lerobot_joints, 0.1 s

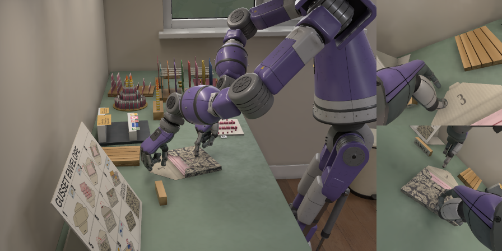R joints 83 16 -124 95 29 -44 80, 371 30 33, -12 -9 -99, 79 59 -15, 0, tips 33 78 94, 29 110 121, 5 40 64, -10 38 59. L joints 54 35 -66 77 26 -64 87, 517 215 38, -7 -18 -98, -80 -58 16, 17, tips 15 -24 124, 15 -69 125, 6 -44 74, -10 -40 66. Torso joints 520. Base. Camera 104 1533 730, 21 -90 -37, -97 -22 -1
{"right_j1.pos": 83.1, "right_j2.pos": 15.9, "right_j3.pos": -124.2, "right_j4.pos": 94.6, "right_j5.pos": 28.9, "right_j6.pos": -43.6, "right_j7.pos": 79.7, "right_grip.pos": 0, "right_thumb_x.pos": 33.0, "right_thumb_y.pos": 78.4, "right_thumb_z.pos": 94.2, "right_index_x.pos": 28.8, "right_index_y.pos": 109.7, "right_index_z.pos": 121.3, "right_middle_x.pos": 5.2, "right_middle_y.pos": 39.7, "right_middle_z.pos": 64.3, "right_ring_x.pos": -9.7, "right_ring_y.pos": 38.0, "right_ring_z.pos": 59.0, "left_j1.pos": 53.5, "left_j2.pos": 35.4, "left_j3.pos": -66.4, "left_j4.pos": 76.7, "left_j5.pos": 26.1, "left_j6.pos": -63.6, "left_j7.pos": 86.6, "left_grip.pos": 18, "left_thumb_x.pos": 14.8, "left_thumb_y.pos": -24.0, "left_thumb_z.pos": 124.4, "left_index_x.pos": 15.1, "left_index_y.pos": -69.1, "left_index_z.pos": 125.5, "left_middle_x.pos": 6.3, "left_middle_y.pos": -43.7, "left_middle_z.pos": 74.2, "left_ring_x.pos": -10.2, "left_ring_y.pos": -40.2, "left_ring_z.pos": 66.1, "t1.pos": 519.6, "forward.pos": 0.0, "left.pos": 0.0, "turn_left.pos": 0.0}

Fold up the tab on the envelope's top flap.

{"right_j1.pos": 83.2, "right_j2.pos": 15.5, "right_j3.pos": -124.7, "right_j4.pos": 94.2, "right_j5.pos": 30.2, "right_j6.pos": -43.6, "right_j7.pos": 79.1, "right_grip.pos": 0, "right_thumb_x.pos": 33.0, "right_thumb_y.pos": 78.4, "right_thumb_z.pos": 95.0, "right_index_x.pos": 27.9, "right_index_y.pos": 100.8, "right_index_z.pos": 124.0, "right_middle_x.pos": 5.2, "right_middle_y.pos": 39.7, "right_middle_z.pos": 64.2, "right_ring_x.pos": -9.7, "right_ring_y.pos": 38.0, "right_ring_z.pos": 59.1, "left_j1.pos": 53.2, "left_j2.pos": 35.4, "left_j3.pos": -66.3, "left_j4.pos": 76.0, "left_j5.pos": 26.2, "left_j6.pos": -62.8, "left_j7.pos": 86.4, "left_grip.pos": 17, "left_thumb_x.pos": 14.4, "left_thumb_y.pos": -24.2, "left_thumb_z.pos": 123.9, "left_index_x.pos": 14.8, "left_index_y.pos": -69.6, "left_index_z.pos": 125.1, "left_middle_x.pos": 6.3, "left_middle_y.pos": -43.9, "left_middle_z.pos": 74.7, "left_ring_x.pos": -10.4, "left_ring_y.pos": -40.2, "left_ring_z.pos": 66.6, "t1.pos": 519.3, "forward.pos": 0.0, "left.pos": 0.0, "turn_left.pos": 0.0}
